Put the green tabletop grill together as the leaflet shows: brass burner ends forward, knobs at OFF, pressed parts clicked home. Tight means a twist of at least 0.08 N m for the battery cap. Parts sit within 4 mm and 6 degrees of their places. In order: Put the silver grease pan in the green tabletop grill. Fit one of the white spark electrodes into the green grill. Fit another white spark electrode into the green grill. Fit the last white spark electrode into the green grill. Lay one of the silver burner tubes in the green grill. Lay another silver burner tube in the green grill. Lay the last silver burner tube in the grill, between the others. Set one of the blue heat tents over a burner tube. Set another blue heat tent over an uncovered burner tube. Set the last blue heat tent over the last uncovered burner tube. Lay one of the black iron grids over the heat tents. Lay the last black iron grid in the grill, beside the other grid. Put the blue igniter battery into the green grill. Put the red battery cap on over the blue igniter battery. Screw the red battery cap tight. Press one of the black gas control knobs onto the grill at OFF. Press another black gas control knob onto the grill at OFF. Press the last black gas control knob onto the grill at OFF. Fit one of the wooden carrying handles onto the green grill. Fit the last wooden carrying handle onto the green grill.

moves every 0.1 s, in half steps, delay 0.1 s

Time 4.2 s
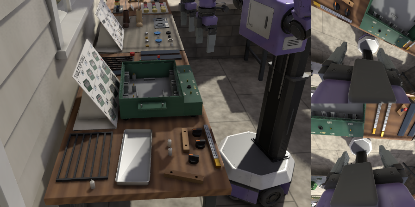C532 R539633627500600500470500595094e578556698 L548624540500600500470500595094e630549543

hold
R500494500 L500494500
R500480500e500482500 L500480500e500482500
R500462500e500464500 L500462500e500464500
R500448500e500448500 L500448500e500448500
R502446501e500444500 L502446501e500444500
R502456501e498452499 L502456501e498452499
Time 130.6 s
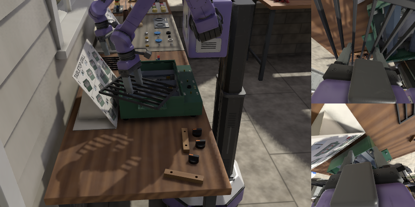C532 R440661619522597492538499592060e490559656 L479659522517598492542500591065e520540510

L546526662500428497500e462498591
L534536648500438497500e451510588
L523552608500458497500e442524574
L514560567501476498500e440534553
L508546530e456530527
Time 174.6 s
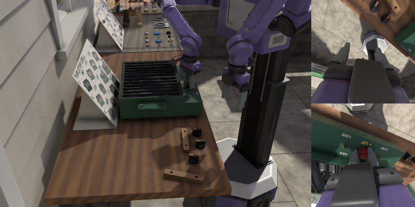C532 R538683566500600500548500412029e513597639 L571661493500600500452500588077e620541514

R500500500500656500500
R500500500500656497500e512458484
R500500500500658497500e513456485
R500500500500656500500
R499500502500658500500e520452480
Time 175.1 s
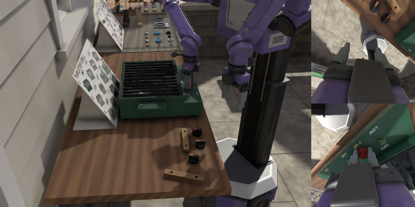C532 R538683566500600500436500423029e516586635 L571661493500600500452500588077e620540514

R500500503500656500500
R500500503501658498500e525454476
R502500501501656498500
R502500501501658498500e531456471
R502500501501658498500
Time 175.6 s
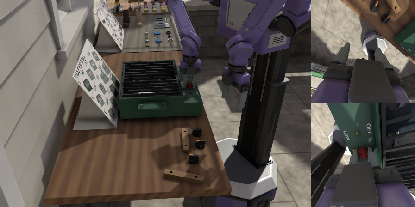C532 R538683566500600500401500512029e520578631 L571661493500600500452500588077e620540514

R502500501501658498500e541454468
R502500501501656498500
R502500501501656498500e550454465
R502498501500656500500
R502498501500658500500e557460462
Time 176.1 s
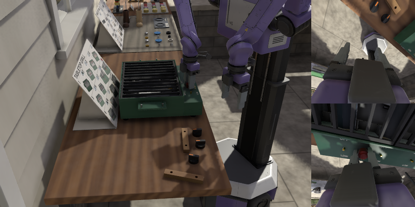C532 R537683566500600500467500594029e529568624 L571661493500600500452500588077e620540514

R502498501500658500500
R502498501500656500500
R502498501500648500500e560474465
R502498501500606500500
R502498501500560500500
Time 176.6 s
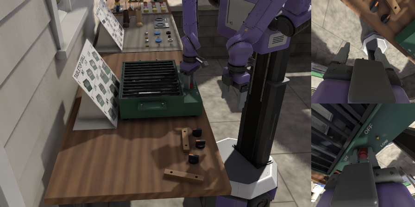C532 R537684566500600500576500565029e543560615 L571661493500600500452500588077e620540514

hold
hold
hold
hold
R502498501500450500510
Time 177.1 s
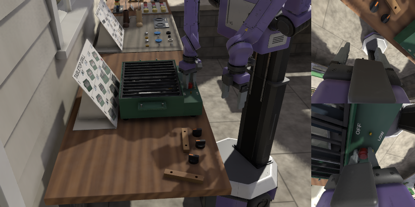C532 R537684566500600500586500551029e544560614 L571661493500600500452500588077e620540514

R502498501500400500508e458516524
R500498500500362500500
R500500500500348500500e435532539
R498500499499344502500
R498500499499344502500e437542543
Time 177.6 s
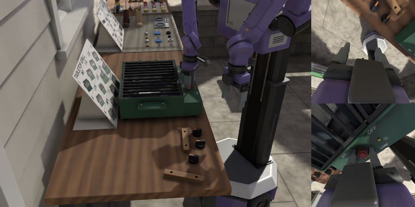C532 R538683566500600500538500592037e537563619 L571661493500600500452500588077e620540514

R500500500499344502500
R500500500500344500500e444550541
R499500502500344500500
R497500500500344500500e454552536
R499500502499344502500e458556534
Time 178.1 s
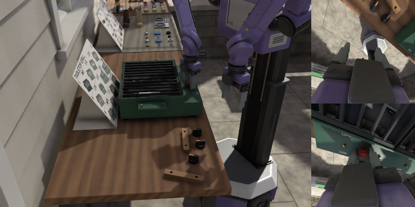C532 R538683566501600500426501567037e523574628 L571661493500600500452500588077e620540514

R500500500499344502500
R500500500499344502500e469552529
R500500500499344502500
R500500500499344502500e476550527
R500500500499342502500
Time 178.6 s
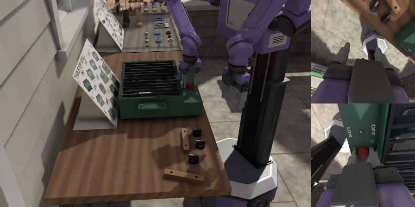C532 R538683566500600500403500474037e517582633 L571661493500600500452500588077e620540514

R500500500499342502500e482548522
R500500500499342502500e485550517
R500500500502344501500
R500500500500344503500e489546515
R500500500499344502500
